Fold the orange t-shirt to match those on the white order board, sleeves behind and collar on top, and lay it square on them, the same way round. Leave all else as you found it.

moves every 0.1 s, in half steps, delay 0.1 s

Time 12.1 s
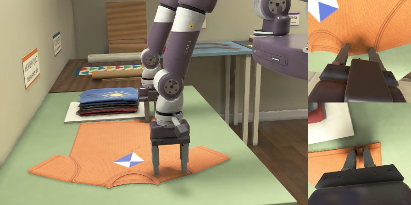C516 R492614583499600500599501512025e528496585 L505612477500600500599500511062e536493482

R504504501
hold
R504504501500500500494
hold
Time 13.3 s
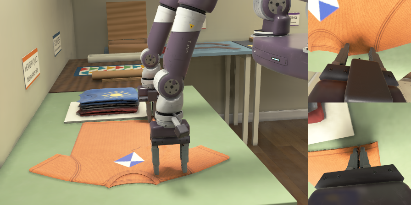C516 R493614583500600500599500512005e527496585 L505612477500600500599500511062e536493482

R503504500500500500514
hold
R503504500500500500491
R503504500500500500491
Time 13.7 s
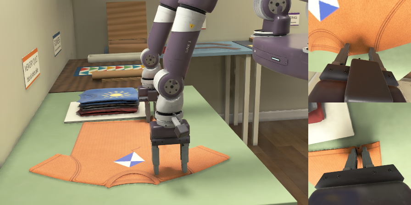C516 R493614583500600500599500511018e527496585 L505612477500600500599500511062e536493482

R504504501499500499495
R504504501499500499495
hold
hold
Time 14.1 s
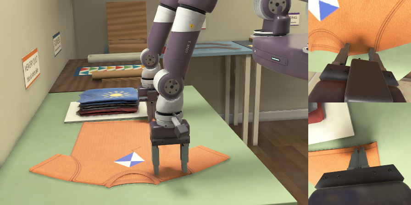C516 R492614583500600500599500511005e527496585 L505612477500600500599500511062e536493482

hold
R506504500500500500490
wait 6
R504506501
hold
hold
L501502501
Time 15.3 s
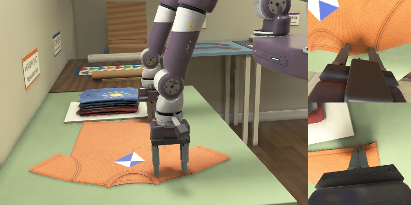C516 R492614583499600500599501511004e527496585 L505612477500600500599500511062e536493482

L501506501
hold
hold
L501500501
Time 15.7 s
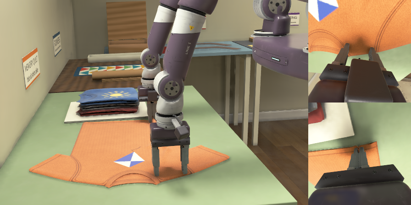C516 R492614583500600500599500511004e527496585 L505613477500600500599500511062e536493482

L501502501
L501502501
hold
L501502501
hold
L501502501
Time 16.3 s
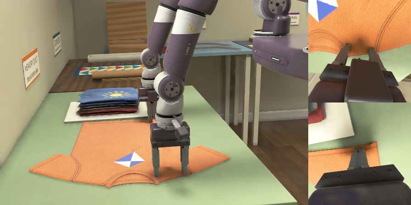C516 R492614583499600500599501511004e527496585 L505614477499600500599500511062e536494482

L501504501
hold
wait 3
L501504501501500499493
hold
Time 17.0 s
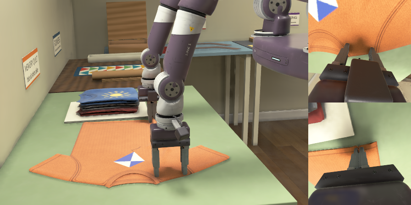C516 R492614583499600500599501511004e527496585 L505614477499600500599501511059e536494482

hold
L504502501499500499500
L504504501499500499495
hold
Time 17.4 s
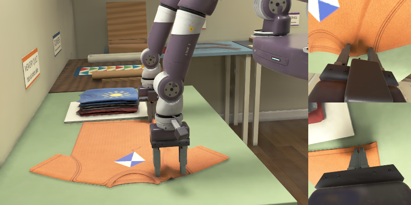C516 R492614583499600500599501511004e527496585 L505614477500600500599500511055e536494482

hold
hold
L503504500501500499495
hold
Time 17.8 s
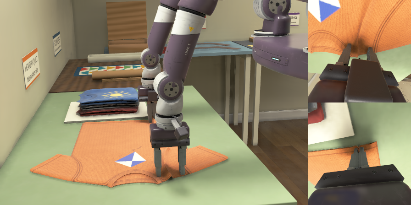C516 R492614583499600500599501511004e527496585 L505614477500600500599500511045e536494482

hold
hold
L504504501499500499495
hold
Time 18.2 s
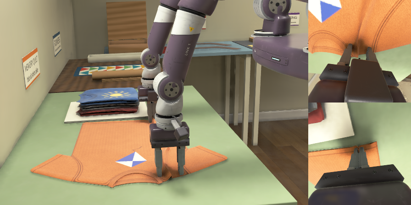C516 R492614583499600500599501511004e527496585 L505614477500600501599500511040e536494482

hold
hold
L504504501501498499494
hold
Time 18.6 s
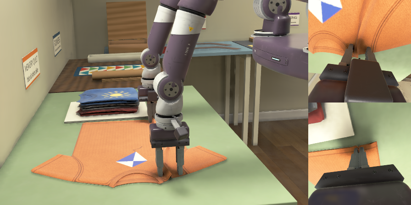C516 R492614583499600500599501511004e527496585 L505614477500600500599500511035e536494482

L504504501500500500500
hold
L504504501499500499495
hold
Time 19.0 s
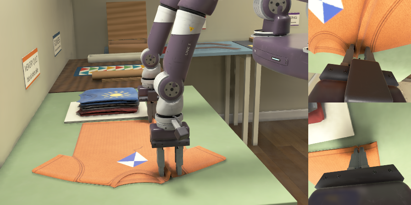C516 R492614583499600500599501511004e527496585 L505614477499600500599501511034e536494482

L503504500501500499500
hold
L503504500500500500494
hold
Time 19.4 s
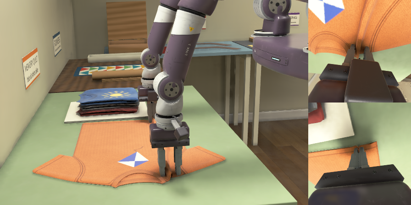C516 R492614583499600500599501511004e527496585 L505614477500600501599500511030e536494482

hold
hold
L504506501500500497495
hold
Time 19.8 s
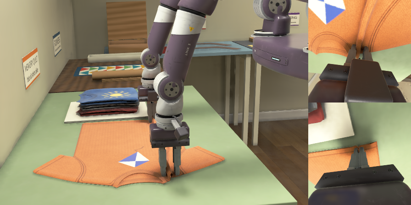C516 R492614583499600500599501511004e527496585 L505614477499600500599501511019e536494482

L504504501
hold
L504504501500500500495
hold
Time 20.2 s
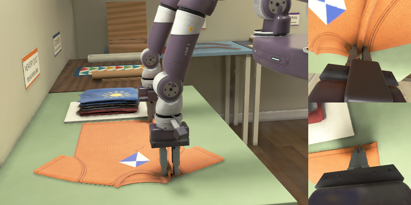C516 R492614583499600500599501511004e527496585 L505614477500600500599500511015e536494482

hold
hold
L504504501501498499495
hold
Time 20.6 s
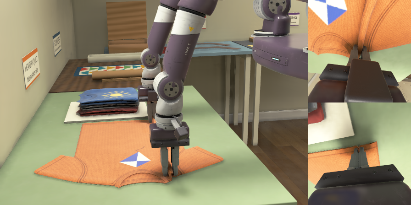C516 R492614583499600500599501511004e527496585 L505614477499600500599501511010e536494482

hold
hold
L503506500499500499497
hold
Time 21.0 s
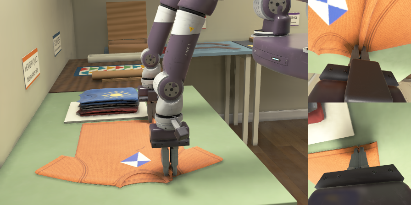C516 R492614583499600500599501511004e527496585 L505614477500600501599500512005e536494482

L504504501
L504504501500500500500
hold
hold
hold
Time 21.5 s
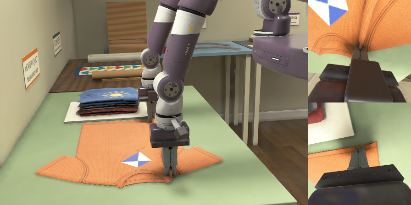C516 R492614583499600500599501511004e527496585 L505614477500600500599500512005e536494482

hold
hold
hold
hold
hold
hold
hold
hold
hold
hold
L503506500
hold
L503504500
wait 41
R506504500 L503502500
R506500500500498497500 L503496500
R506494500 L504490499
R503484500 L504480499
R503474500 L504472499
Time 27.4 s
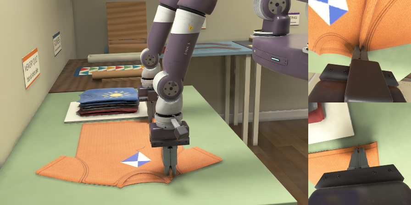C516 R493613583500600500599500512004e527496585 L505613477500600500599500512005e536493482

R503464500 L503464497
R503460500 L503460497
R501458499 L503460497
R501458499 L503460497
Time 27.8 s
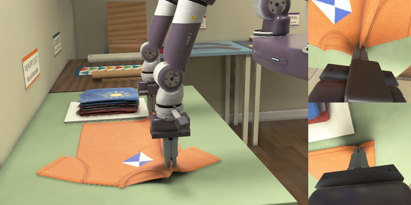C516 R493608583500600500599500512004e529490585 L505608477500600500599500512005e538487482

R503458500500500500500 L503458497
R503458500500500503500 L504458499499500501500
R506460500500500503500 L504458499500500503500
R507460499500500503500 L507458499499500504500
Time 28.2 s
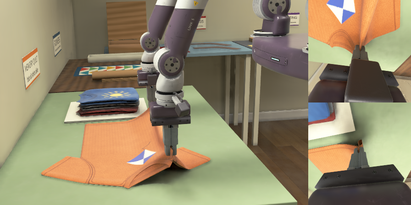C516 R493598582499600500599501512004e532483585 L506598476499600500599501512005e541480482

R507458499500500506500 L507460499499500504500
R508458500500500506500 L507460499499500504500
R508458500500500506500 L507458499500500506500
R508460500500500506500 L508458500499500507500
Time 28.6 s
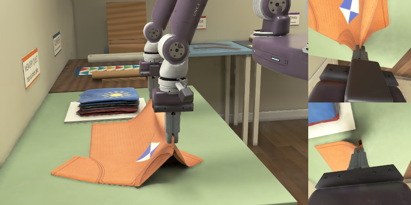C516 R494591582496600500599504512004e536475585 L506591476496600499599504512005e545473483

R507464501500500506500 L508464500500500506500
R507470501499500504500 L508470500499500504500
R506478500499500504500 L507478499499500504500
R506484500 L504484499
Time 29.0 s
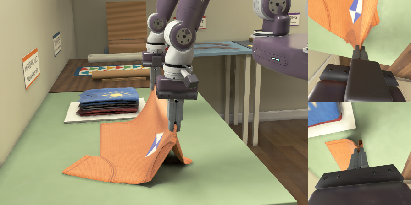C516 R495583582492600500599508512004e541469585 L508582476491600499599509512005e549466483

R503490500 L503490500
hold
hold
hold
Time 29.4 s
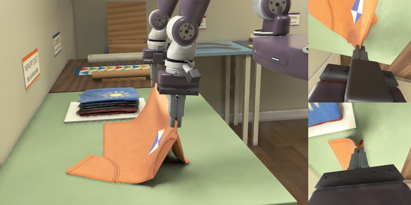C516 R496581582491600499599509512004e542467585 L508580475490600498599510512005e551464484

hold
hold
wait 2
L503498500500500500497
hold
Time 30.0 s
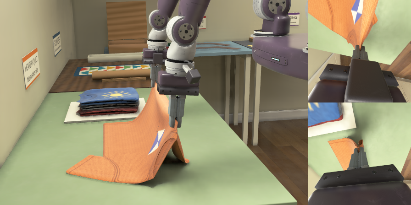C516 R496581582491600499599509512004e542467585 L508580475490600498599510512004e551464484

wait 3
R504488501500500503500 L503490500500500503500
R507478501 L506480500
R510468501501500504500 L508468500500500503500
R513462501500500503500 L511462500499500504500
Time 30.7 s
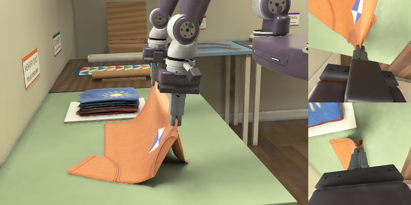C516 R496579582490599499599510512004e543465586 L509579475490599498599511512004e552463484

R516456501499500504500 L514454500499500504500
R518448501499500504500 L517448500499500504500
R518442501500500506500 L520442500499500504500
R521440501500500506500 L523440500497500506500
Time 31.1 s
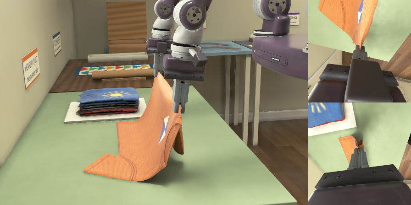C516 R498571582487599499598513512004e550458586 L511571475487599498598513512004e558456485

R523438503500500506500 L524438501499500507500
R525438503500500506500 L524438501499500507500
R525440503499500507500 L524440501499500504500
R525442503499500507500 L527442501499500504500
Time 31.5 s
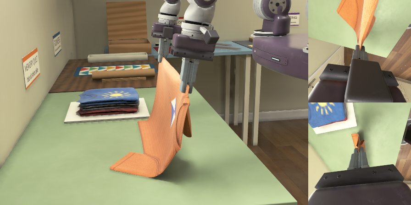C516 R503559583482598499598518512004e561450587 L515559475482598496598518511004e570447487

R525442503500500506500 L527442501499500507500
R527440504501500507500 L528440503499500507500
R530442504500500508500 L531440503499500507500
R531442503499500507500 L533442501499500507500
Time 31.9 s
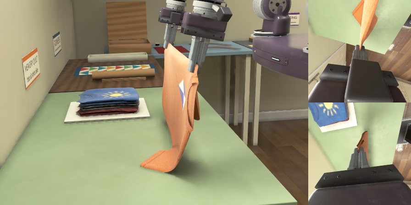C516 R508547583478597499597522512004e573443588 L520547476478597495597523511004e582440489

R534444503499500507500 L533444501497500506500
R535444504500500508500 L534446503496500507500
R534448505500500508500 L534448503497500509500
R533452504500500506500 L533450504499500507500
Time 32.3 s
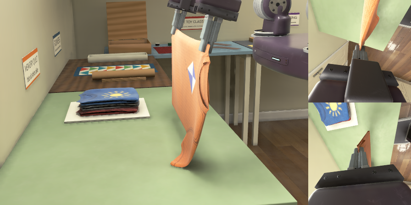C516 R515534584471596498595529512004e588438589 L528534476472596493595529511004e597435493

R528458503500500506500 L528458503499500504500
R524464504500500506500 L524466501499500504500
R517474503 L517474500499500504500
R513480501500500503500 L513480501
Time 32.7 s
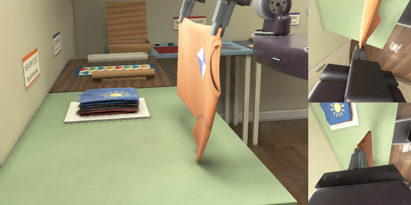C516 R521526585467594498594533512004e601436590 L533526477468594492594533510004e609434496

R507488501e503480500 L507488501499500501500e511502503
hold
hold
hold
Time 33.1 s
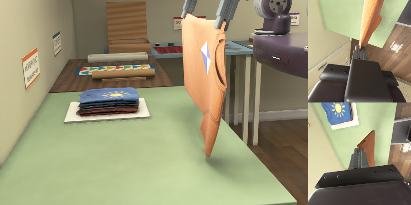C516 R523522585465594498593535512004e603433590 L536522477466594492593534510004e613434497

hold
L503498500
hold
hold
